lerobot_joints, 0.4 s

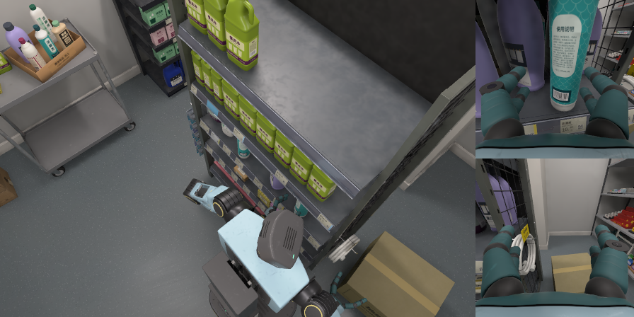R joints -47 67 -38 125 80 75 42, 290 -279 105, 100 1 0, 1 -100 0, 112, tips 19 -67 131, 19 67 130, -19 67 130, -19 -67 131. L joints -15 51 -60 121 87 61 25, 354 144 94, 99 -16 -1, -16 -99 1, 86, tips 18 51 131, 19 -51 131, -19 -50 131, -19 51 131. Torso joints 733. Base. Camera -175 -181 1655, 28 39 -88, 77 -63 -3
{"right_j1.pos": -47.1, "right_j2.pos": 67.5, "right_j3.pos": -38.2, "right_j4.pos": 124.9, "right_j5.pos": 79.8, "right_j6.pos": 74.9, "right_j7.pos": 41.8, "right_grip.pos": 100, "right_thumb_x.pos": 18.9, "right_thumb_y.pos": -67.0, "right_thumb_z.pos": 130.5, "right_index_x.pos": 18.6, "right_index_y.pos": 67.1, "right_index_z.pos": 130.3, "right_middle_x.pos": -18.6, "right_middle_y.pos": 67.2, "right_middle_z.pos": 130.3, "right_ring_x.pos": -18.6, "right_ring_y.pos": -66.8, "right_ring_z.pos": 130.7, "left_j1.pos": -15.4, "left_j2.pos": 50.9, "left_j3.pos": -60.4, "left_j4.pos": 120.7, "left_j5.pos": 87.0, "left_j6.pos": 61.2, "left_j7.pos": 24.5, "left_grip.pos": 77, "left_thumb_x.pos": 18.5, "left_thumb_y.pos": 51.2, "left_thumb_z.pos": 131.4, "left_index_x.pos": 18.6, "left_index_y.pos": -50.5, "left_index_z.pos": 131.4, "left_middle_x.pos": -18.6, "left_middle_y.pos": -50.3, "left_middle_z.pos": 131.3, "left_ring_x.pos": -18.6, "left_ring_y.pos": 50.6, "left_ring_z.pos": 131.5, "t1.pos": 732.7, "forward.pos": 0.0, "left.pos": 0.0, "turn_left.pos": 0.0}

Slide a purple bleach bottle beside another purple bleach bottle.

{"right_j1.pos": -47.1, "right_j2.pos": 67.5, "right_j3.pos": -38.2, "right_j4.pos": 124.9, "right_j5.pos": 79.9, "right_j6.pos": 74.9, "right_j7.pos": 41.8, "right_grip.pos": 100, "right_thumb_x.pos": 19.0, "right_thumb_y.pos": -67.6, "right_thumb_z.pos": 130.8, "right_index_x.pos": 18.6, "right_index_y.pos": 67.4, "right_index_z.pos": 130.7, "right_middle_x.pos": -18.6, "right_middle_y.pos": 67.2, "right_middle_z.pos": 130.3, "right_ring_x.pos": -18.6, "right_ring_y.pos": -66.7, "right_ring_z.pos": 130.8, "left_j1.pos": -18.3, "left_j2.pos": 79.2, "left_j3.pos": -59.5, "left_j4.pos": 118.2, "left_j5.pos": 73.9, "left_j6.pos": 64.2, "left_j7.pos": 58.0, "left_grip.pos": 100, "left_thumb_x.pos": 18.5, "left_thumb_y.pos": 63.6, "left_thumb_z.pos": 131.3, "left_index_x.pos": 18.6, "left_index_y.pos": -64.0, "left_index_z.pos": 131.5, "left_middle_x.pos": -18.6, "left_middle_y.pos": -64.2, "left_middle_z.pos": 131.4, "left_ring_x.pos": -18.6, "left_ring_y.pos": 64.0, "left_ring_z.pos": 131.4, "t1.pos": 732.7, "forward.pos": 0.0, "left.pos": 0.1, "turn_left.pos": 0.0}
